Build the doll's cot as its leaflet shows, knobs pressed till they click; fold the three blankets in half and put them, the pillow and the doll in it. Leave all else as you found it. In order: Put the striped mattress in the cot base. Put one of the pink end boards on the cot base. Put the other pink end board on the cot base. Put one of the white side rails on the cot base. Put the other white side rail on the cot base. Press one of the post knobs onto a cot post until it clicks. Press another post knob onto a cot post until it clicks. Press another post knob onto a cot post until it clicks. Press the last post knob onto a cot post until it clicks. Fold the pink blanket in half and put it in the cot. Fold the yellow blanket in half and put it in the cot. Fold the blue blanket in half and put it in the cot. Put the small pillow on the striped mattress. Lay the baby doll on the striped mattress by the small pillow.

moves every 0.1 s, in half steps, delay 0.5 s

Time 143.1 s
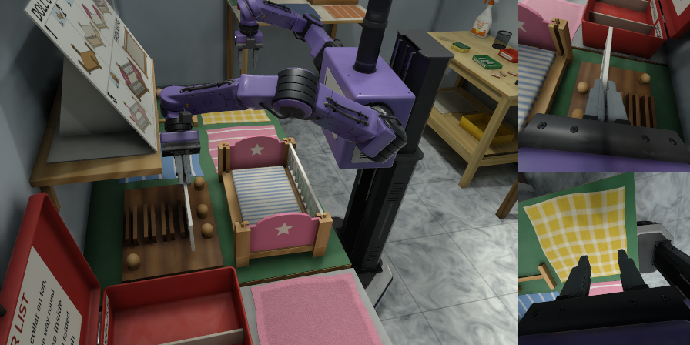C540 R499665598500600500598500520043e559641647 L465664428518557420403500478007e527603438

L545444514
L547454513
L549466514500500500500
L551476513
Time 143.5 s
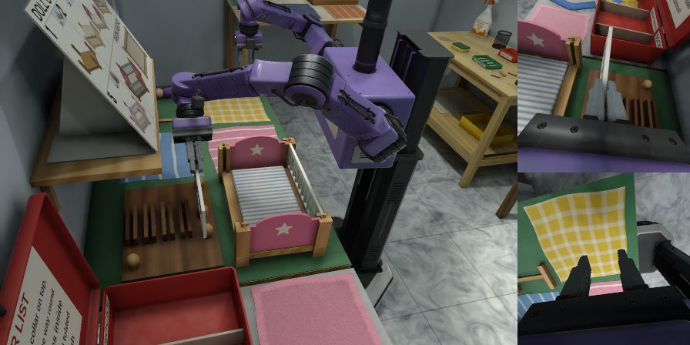C540 R499665598500600500598500520043e559641647 L473652431517558420402500479007e533595437

L551486513
L549494512
L541502511
L536506509
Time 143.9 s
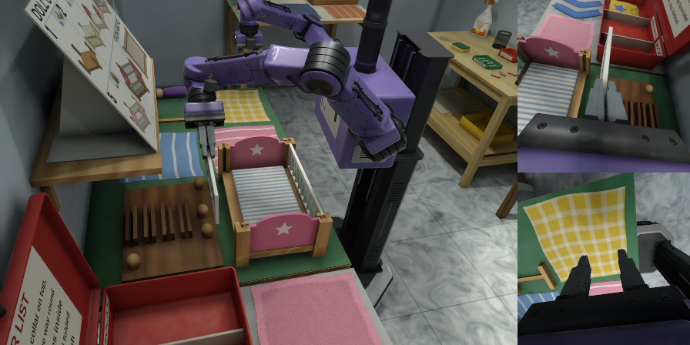C540 R499665598500600500598500520043e559641647 L481645433516558420402500480007e540588436

L526510506
L519510505
L510510502
L504508500
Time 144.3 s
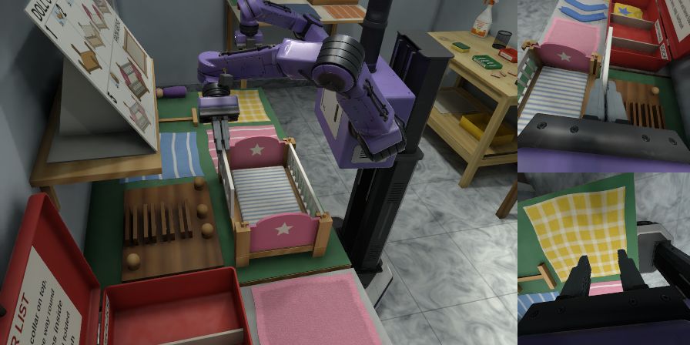C540 R499665598500600500598500520043e559641647 L488644435516558420402500480007e545585434

L502506499
hold
hold
hold
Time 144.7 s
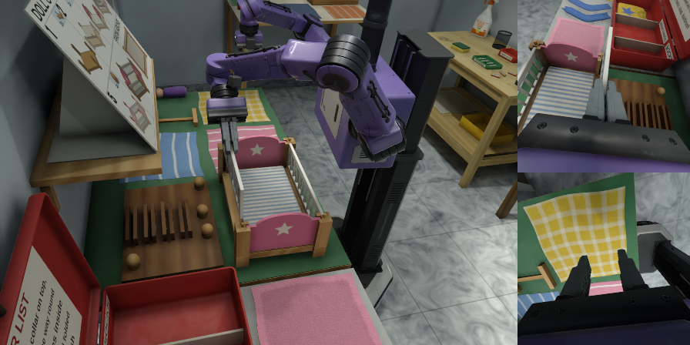C540 R499665598500600500598500520043e559641647 L492645435517558420402500480007e547585433

L500502500
L500504500500502500500
L500506500
hold
L500506500
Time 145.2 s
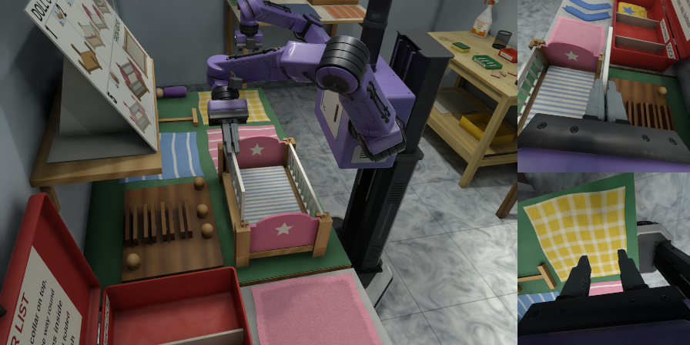C540 R499665598500600500598500520043e559641647 L492646435517558420402500480007e546585432

L500506500
L500506500502500499500
L500506500
hold
hold
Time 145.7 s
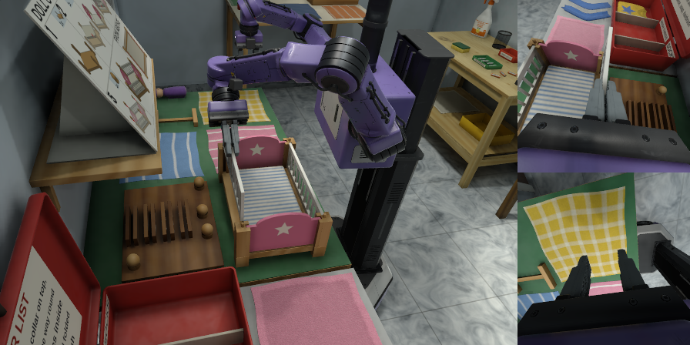C540 R499665598500600500598500520043e559641647 L492647435516558420402500480007e546586432

hold
hold
hold
L500502500
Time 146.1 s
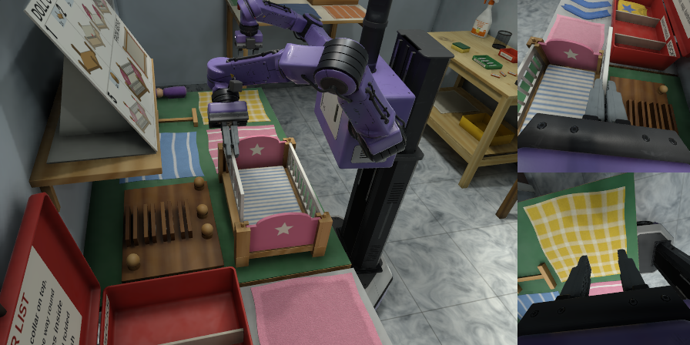C540 R499665598500600500598500520043e559641647 L492648435516558420402500480007e545586431

hold
L500504500
hold
L500504500
L500504500
L502504499
L502504499
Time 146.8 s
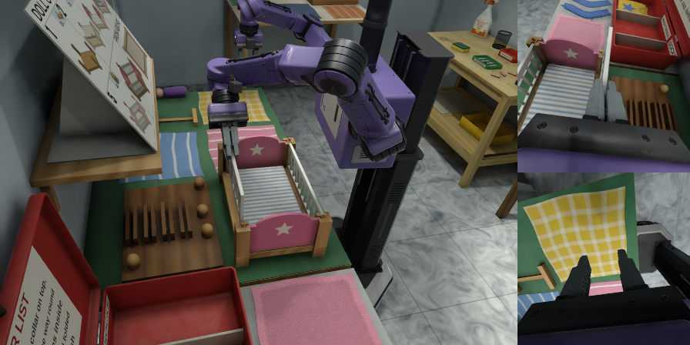C540 R499665598500600500598500520043e559641647 L492648435516558420402500480007e545587431

L500504500
L500504500
L500504500
L500504500
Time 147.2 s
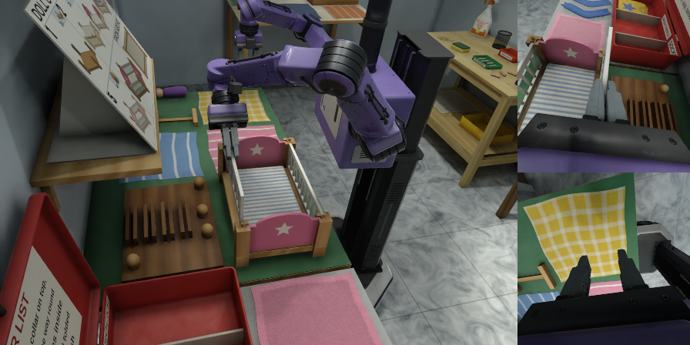C540 R499665598500600500598500520043e559641647 L492649435516558420402500480007e545587431

L500504500
L500504500
L500504500
hold
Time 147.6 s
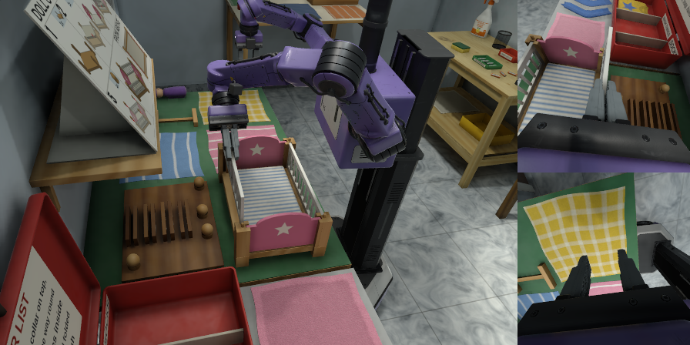C540 R499665598500600500598500520043e559641647 L492650435516558420402500480007e545587431

hold
hold
L500502500
L500506500
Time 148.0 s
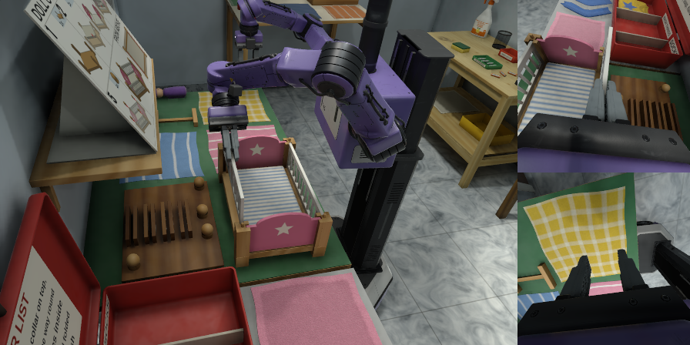C540 R499665598500600500598500520043e559641647 L492651435516558420402500480007e544588431

L500510500
L500512500
L502512499
L502512499
L500514500
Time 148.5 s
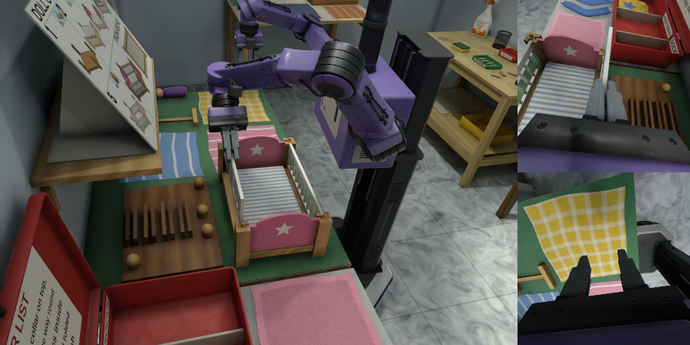C540 R499665598500600500598500520043e559641647 L492651435516558420402500480007e544588430

L500514500
L500514500
L500514500
L502514499
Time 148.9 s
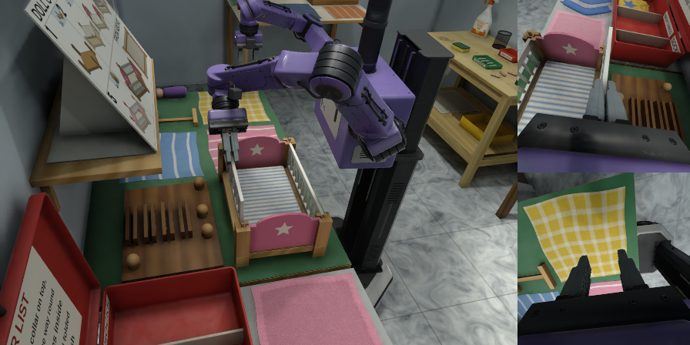C540 R499665598500600500598500520043e559641647 L492653435516558420402500481007e543589430

L502514499
L500514500
L500514500
L500514500
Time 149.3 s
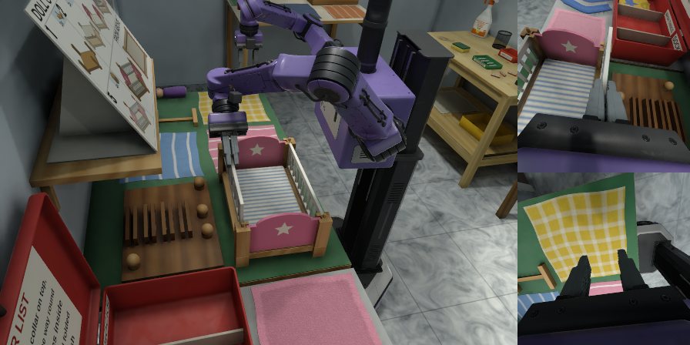C540 R499665598500600500598500520043e559641647 L492656435516558420402500481007e542590429

L500514500
L500514500
L501514502
L501514502
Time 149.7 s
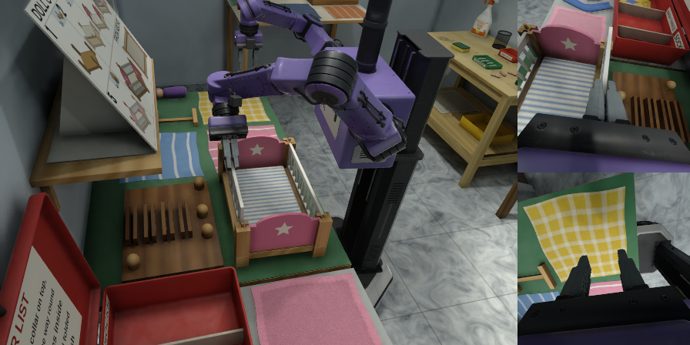C540 R499665598500600500598500520043e559641647 L492658435516558420402500480007e541591429

L500514500
L500514500
L500514500498500501500
L500514500
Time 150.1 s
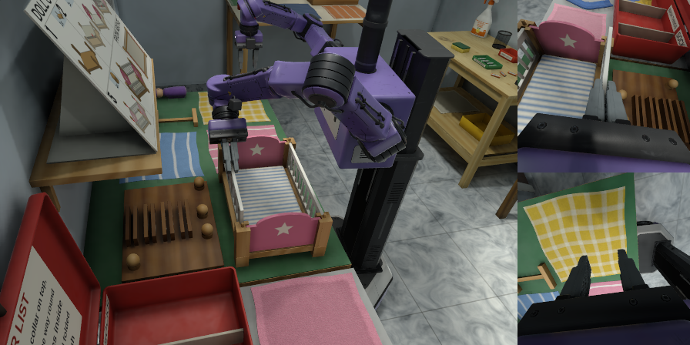C540 R499665598500600500598500520043e559641647 L492660435516558420402501480007e539593428

L500512500
L500512500
L502514499
L502514499
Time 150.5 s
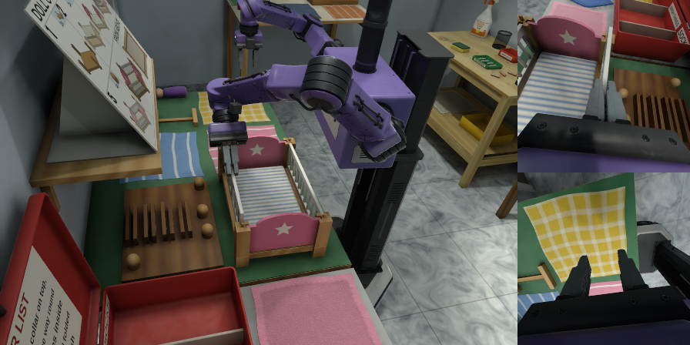C540 R499665598500600500598500520043e559641647 L492663435516558420402500480007e538594428

L500514500
L500514500
L500514500
L500514500
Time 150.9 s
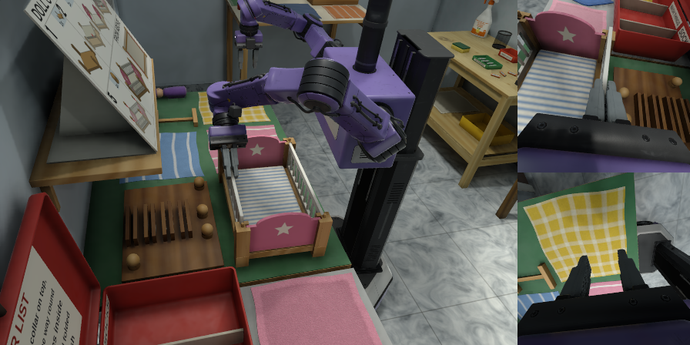C540 R499665598500600500598500520043e559641647 L492665435516557420402500480007e537595428

L500512500
L500510500
L500506500
L500504500
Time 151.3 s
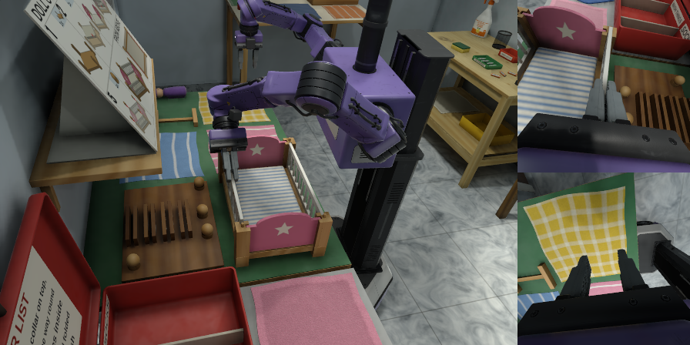C540 R499665598500600500598500520043e559641647 L492668435516557420402500480007e536597427

L500504500
L500504500
L500504500
L500504500
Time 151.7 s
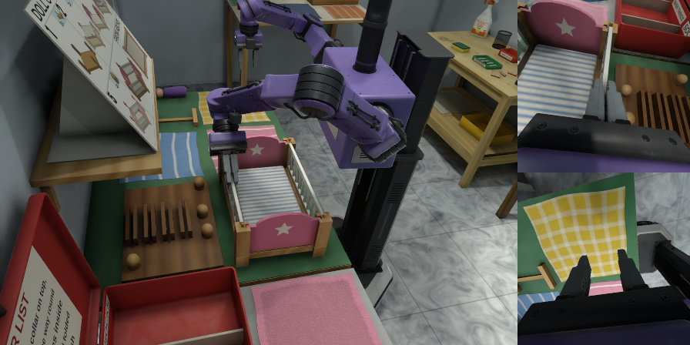C540 R499665598500600500598500520043e559641647 L492670435516558420402500480007e535598427

L500504500
L500504500
L500504500
L500504500
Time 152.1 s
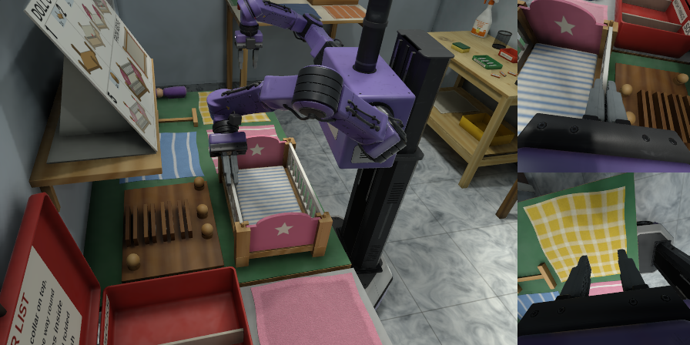C540 R499665598500600500598500520043e559641647 L492670435516558420402500480007e535598427

L500504500
L502504499
L500506500
L500500500
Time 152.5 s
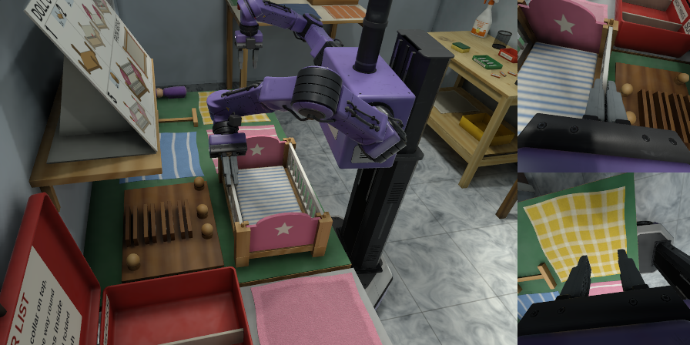C540 R499665598500600500598500520043e559641647 L492671435516558420402500480007e534599427

hold
hold
hold
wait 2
L500500500500500500519
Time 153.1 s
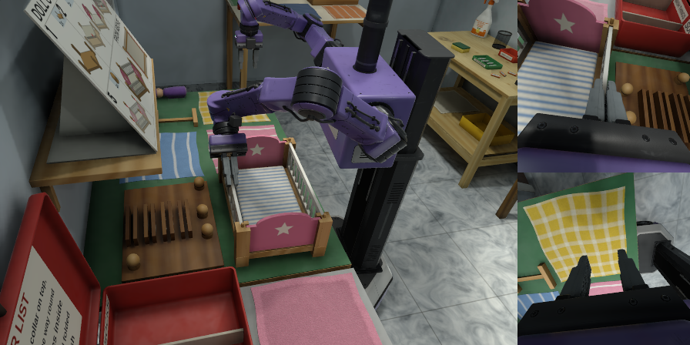C540 R499665598500600500598500520043e559641647 L492671435516558420402500480007e534599427

hold
hold
hold
hold
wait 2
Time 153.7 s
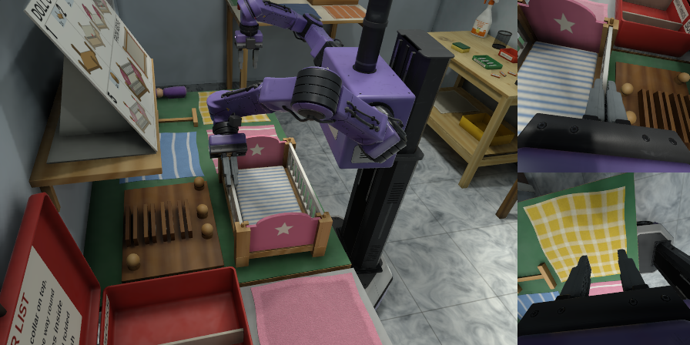C540 R499665598500600500598500520043e559641647 L492671435516558420402500480026e534599427

hold
L502494499
L502486499500500500503
L502476499
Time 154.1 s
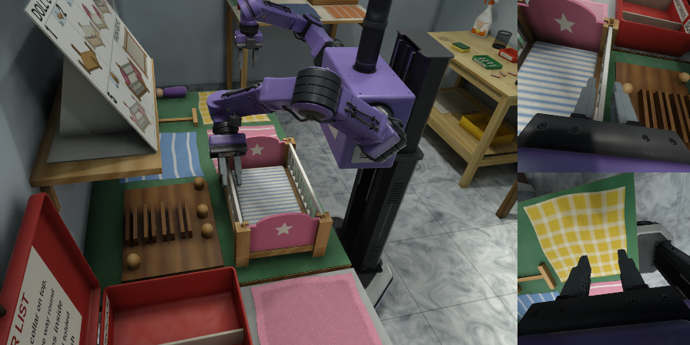C540 R499665598500600500598500520043e559641647 L492671435516558420402500480026e534599427

L500468500
L498462496502504499500
L497462493504510498500
L495466489506516498500
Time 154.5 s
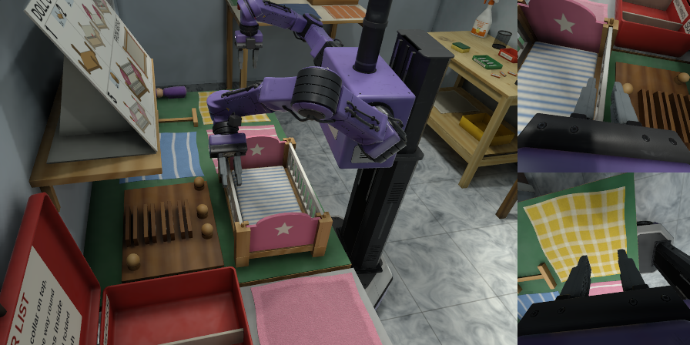C540 R499665598500600500598500520043e559641647 L492670435516558420402500480029e535598427

L496474484505524496504
L491484480507530495500
L490494476510536493500
L489498474512540493500
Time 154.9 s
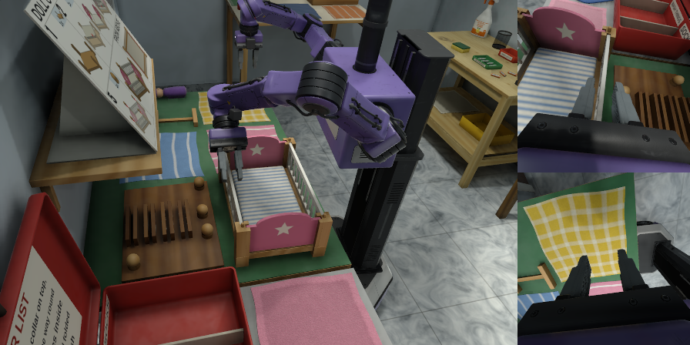C540 R499665598500600500598500520043e559641647 L492665435514558420402500482029e538595427

L488500472512542493503
L489502474512542493500
L489502474510542493500
L490502476510542493500
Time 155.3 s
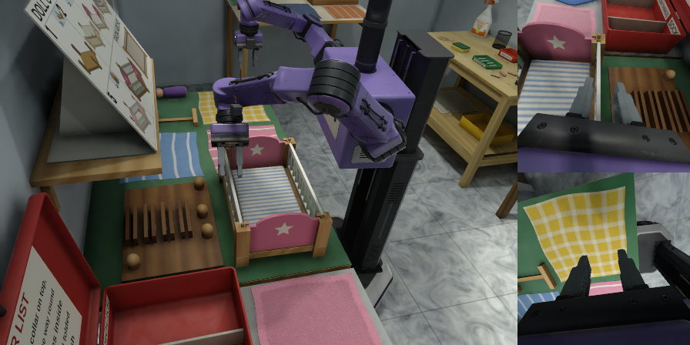C540 R499665598500600500598500520043e559641647 L491662432504561421400503498033e543593422

L492502475511542491500
L490500476511542491500
L490502476512542493504
L490502476512542493500
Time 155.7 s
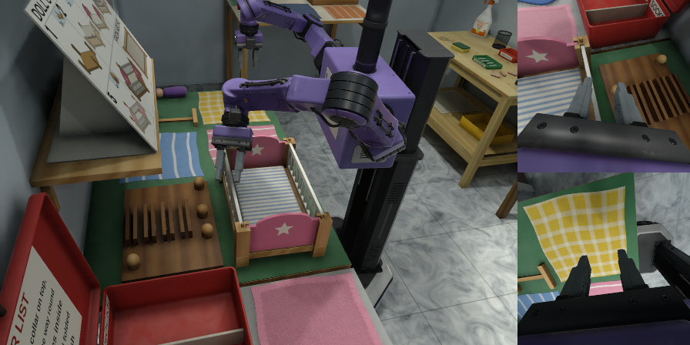C540 R499665598500600500598500520043e559641647 L489662427486568428404508526036e550595412

L492502475512542493500
L492500477512544493500
L492500477512542493503
L493502479512542493500
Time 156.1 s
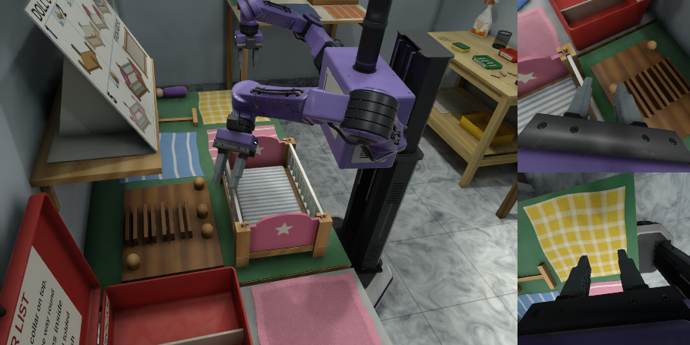C540 R499665598500600500598500520043e559641647 L487662423474572436412509546040e559599402

L493502479510542493500e547574452
L492502477510542493500e544582455
L492502477512542493503e539588459
L492500477512542493500
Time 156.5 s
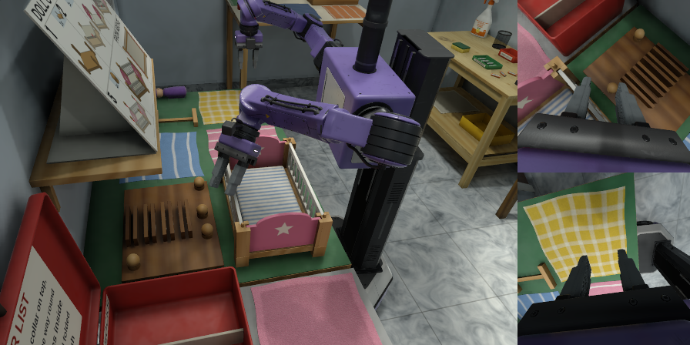C540 R499665598500600500598500520043e559641647 L485662419462579451428509569043e568606393

L494500476512542493500
L492504477510540493500
L488508477510538493500
L481516475508532494500
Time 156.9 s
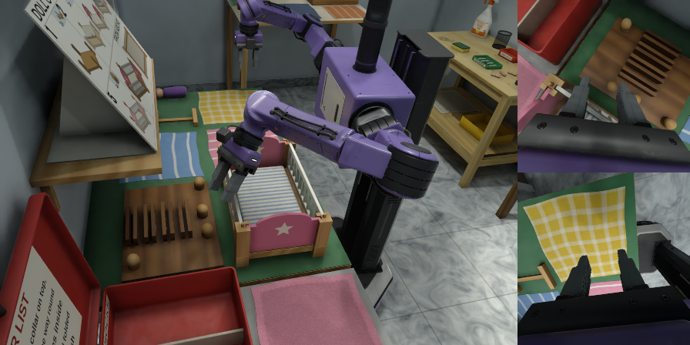C540 R499665598500600500598500520043e559641647 L484663416456583464445507583046e576619385

L473526472507526495500
L463538468505518496500
L453548466504512498500
L446556464502508499500
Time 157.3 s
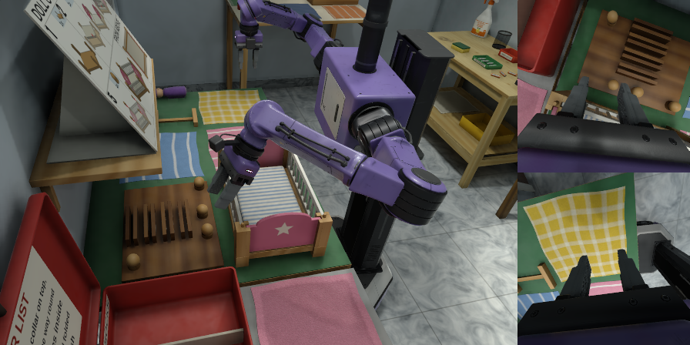C540 R499665598500600500598500520043e559641647 L483663412453586481467503594046e581628382

L439562463
L435564465
L433560465
L433554470
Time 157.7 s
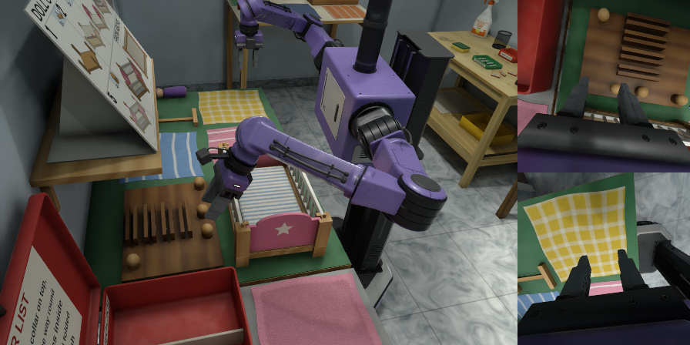C540 R499665598500600500598500520043e559641647 L477669407454588490479500598046e580629382

L432548472
L432540477
L431532481
L431526486
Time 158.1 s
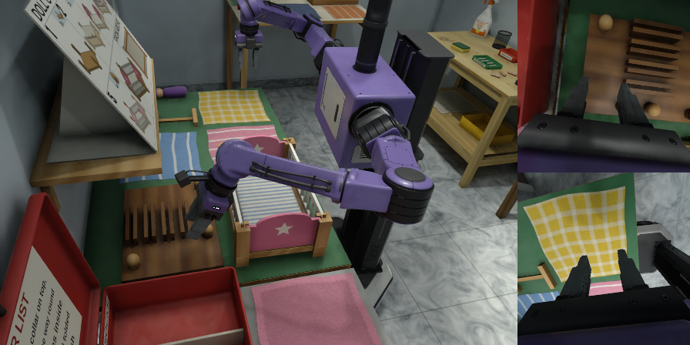C540 R499665598500600500598500520043e559641647 L465680401454588491481500598046e573626384

L432524488
L439522489
L446518490
L457512492
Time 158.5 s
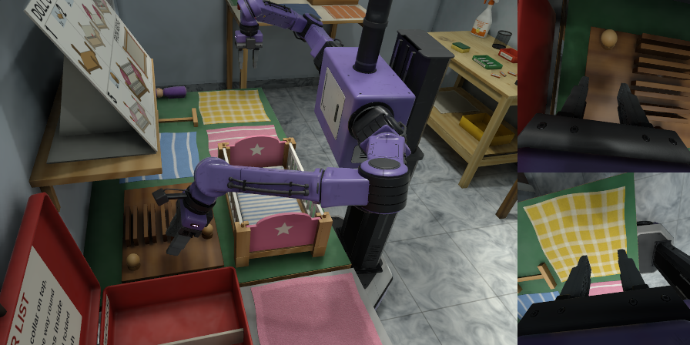C540 R499665598500600500598500520043e559641647 L454687397454588491481500598046e562624387

L470508495
L481506497
hold
hold
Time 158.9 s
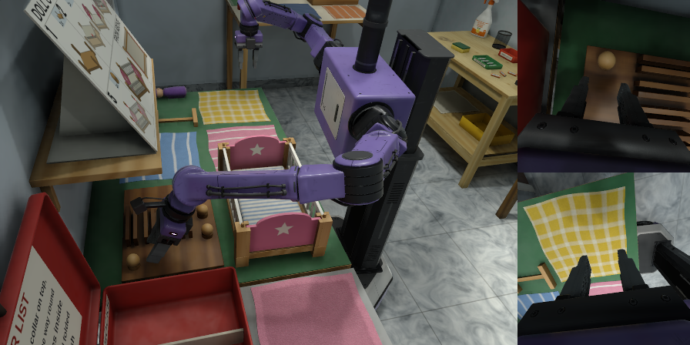C540 R499665598500600500598500520043e559641647 L445690395454588491481500598046e552624392

hold
hold
L497502499
L495506498
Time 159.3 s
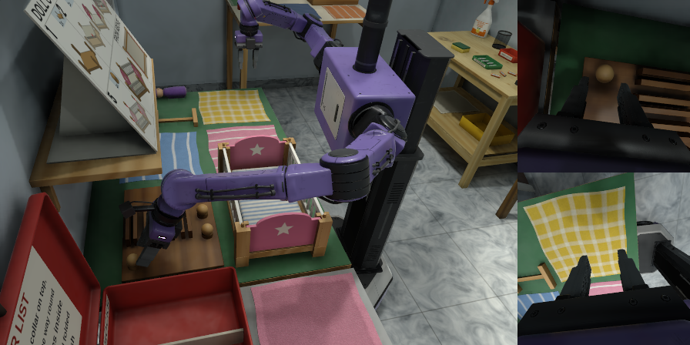C540 R499665598500600500598500520043e559641647 L441691394454588491481500598046e548625394

L488510498
L486516497
L481518497
L481518495
L481520497500498500500
L481518497
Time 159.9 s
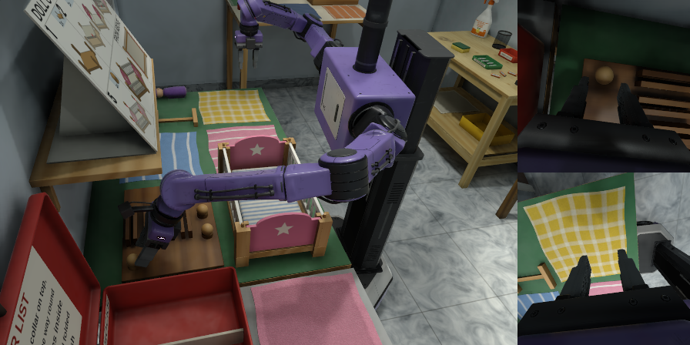C540 R499665598500600500598500520043e559641647 L440692394454588491481500598046e547625394

L486516497
L488512497
hold
hold
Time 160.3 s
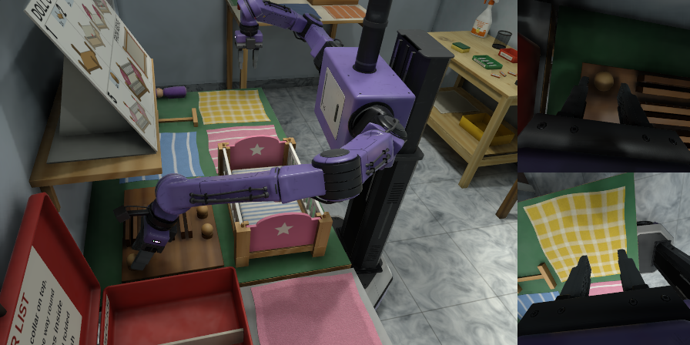C540 R499665598500600500598500520043e559641647 L437695393454588491481500598046e544627396

hold
hold
L500500500500500500460
L500500500500500500460
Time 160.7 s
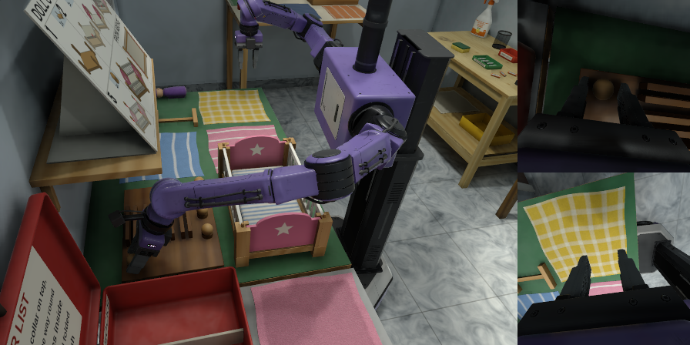C540 R499665598500600500598500520043e559641647 L435698393454588491480500598046e541628398

L500500500500500500471
hold
hold
hold
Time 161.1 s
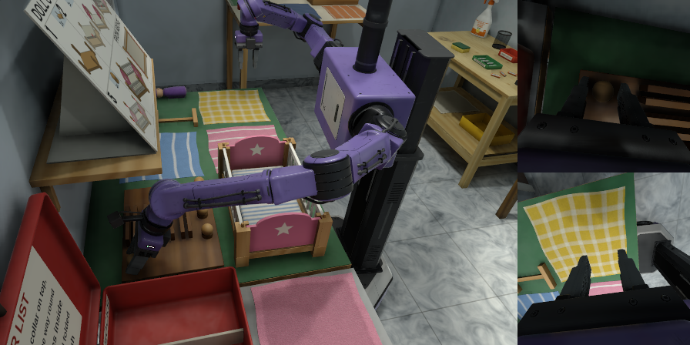C540 R499665598500600500598500520043e559641647 L434698393454588490480500598029e541628398

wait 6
L502494499
L504488500
L509478501
L514470503
L525464507502502499500
L535460507
L547460508
L557464511
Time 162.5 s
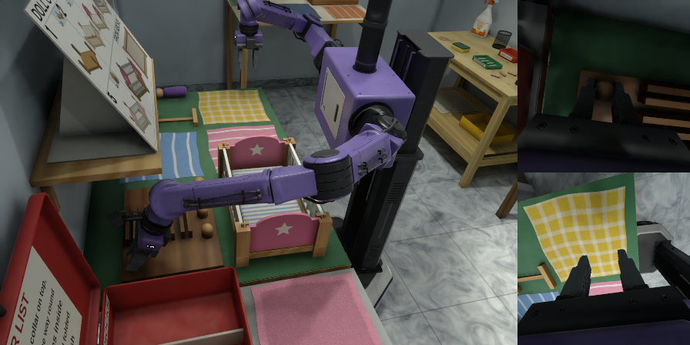C540 R499665598500600500598500520043e559641647 L435697393454588490480500598028e542628397

L567470515
L574474516
L579474517
L581472516
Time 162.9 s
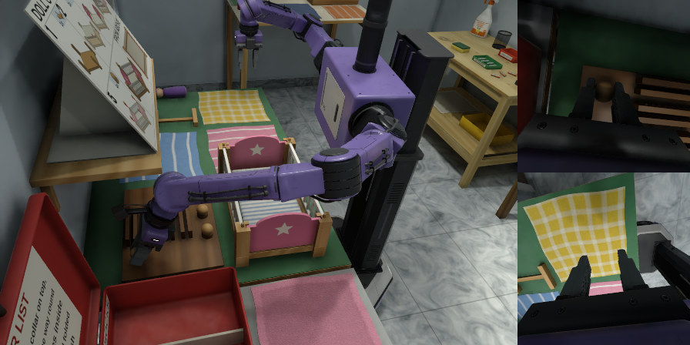C540 R499665598500600500598500520043e559641647 L439691394454588491481500598028e548624394

L580466514
L579460512
L577450508
L577444507
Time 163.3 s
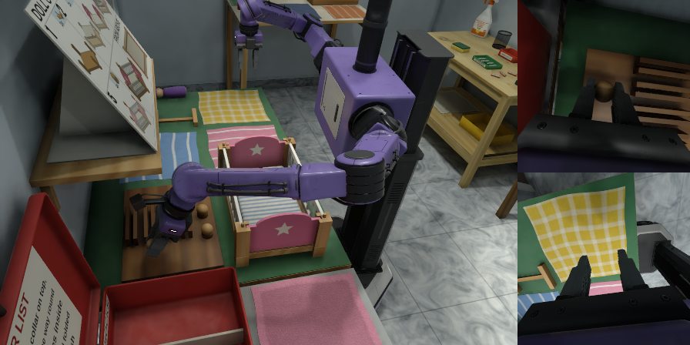C540 R499665598500600500598500520043e559641647 L450686396454588491481500598028e559623389

L573438504
L572436502
L572440502
L572448502
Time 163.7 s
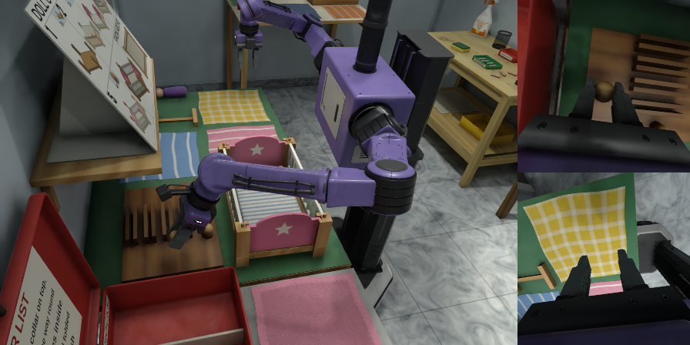C540 R499665598500600500598500520043e559641647 L463680398453588491481499598028e572626384

L572458502
L572468502
L568480502e537558500
L564490501e532550504
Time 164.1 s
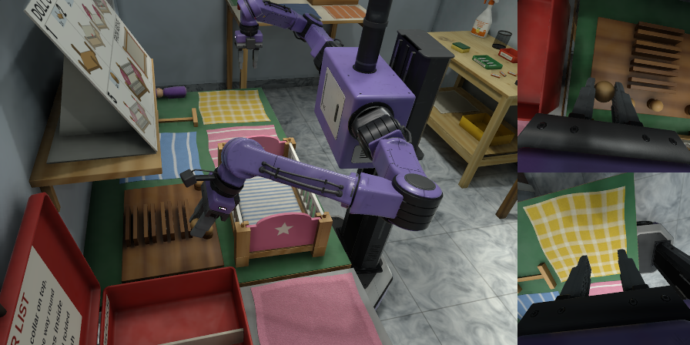C540 R499665598500600500598500520043e559641647 L476669399453588491481499598028e583633381

L554500499e535540505
L543504499e528536505
L530508498
L520510500
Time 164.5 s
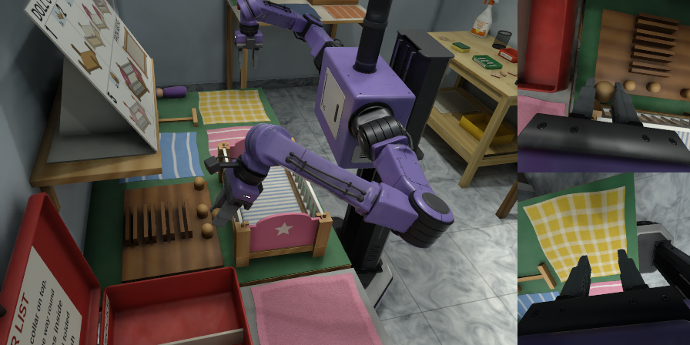C540 R499665598500600500598500520043e559641647 L488662399453588492481499598028e589644381

L511510500
L504508500
hold
hold
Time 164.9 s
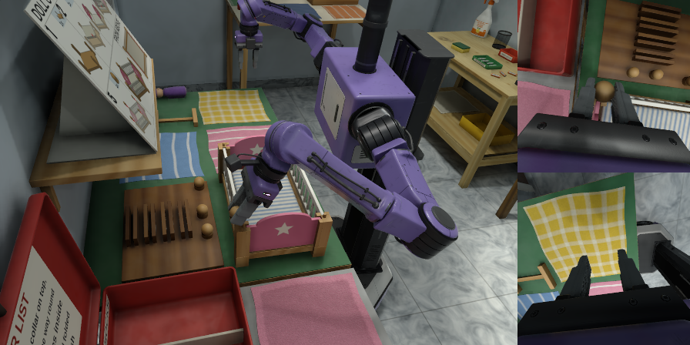C540 R499665598500600500598500520043e559641647 L496662399454588492481499598028e594651382

hold
hold
L500502500
hold
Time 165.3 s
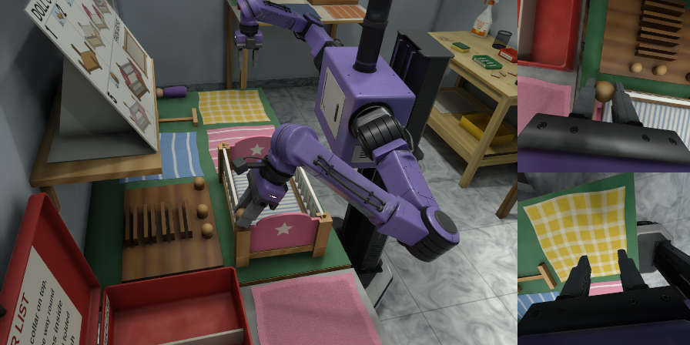C540 R499665598500600500598500520043e559641647 L498664399454588491481499598028e595652382

L501502502
L501502502498500501500
L501504502
L501504502
hold
L501502502
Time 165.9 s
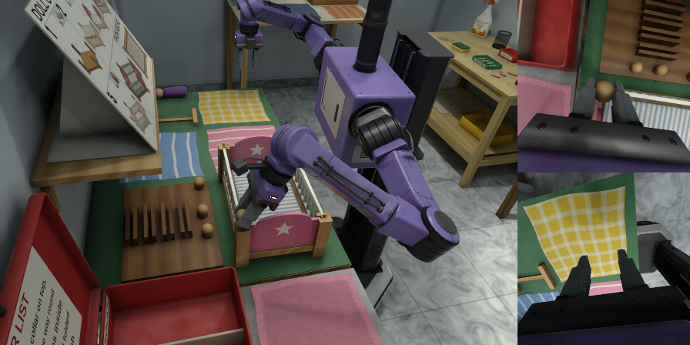C540 R499665598500600500598500520043e559641647 L498664399454588491481499598028e596652382

L500504500
L500504500
L500504500
L500504500
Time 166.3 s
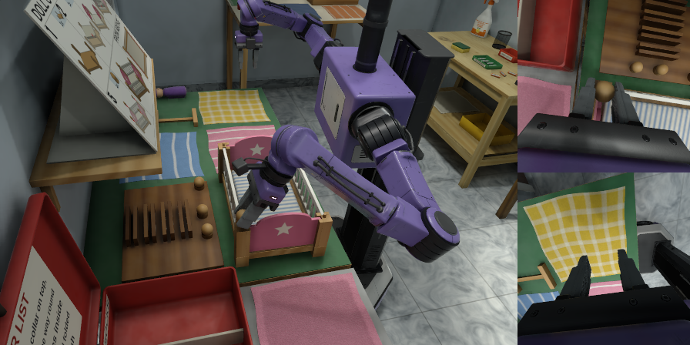C540 R499665598500600500598500520043e559641647 L498665399454588491481500598028e596653382

hold
L500504500
L500504500
L500504500
